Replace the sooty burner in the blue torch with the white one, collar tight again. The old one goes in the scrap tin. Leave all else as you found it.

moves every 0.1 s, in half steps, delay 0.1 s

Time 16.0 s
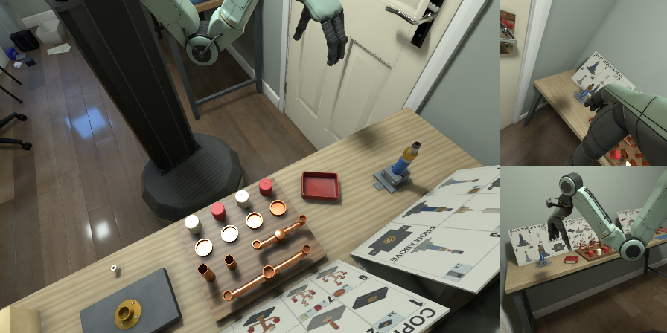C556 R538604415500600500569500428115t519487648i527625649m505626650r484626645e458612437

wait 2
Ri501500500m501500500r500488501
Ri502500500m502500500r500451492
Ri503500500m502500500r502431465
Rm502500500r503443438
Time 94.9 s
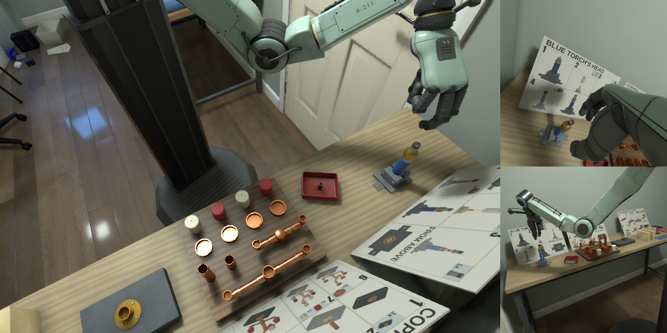C556 R589611358500600500513500401054t519519649i531592650m508593650r487549579e506595400

hold
hold
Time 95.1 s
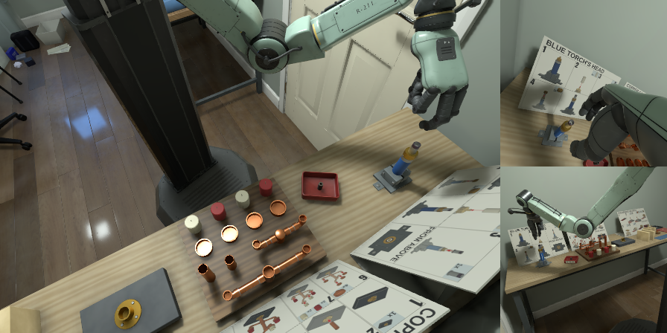C556 R589611358500600500513500401054t519519649i531592650m508593650r487549579e506595400

done
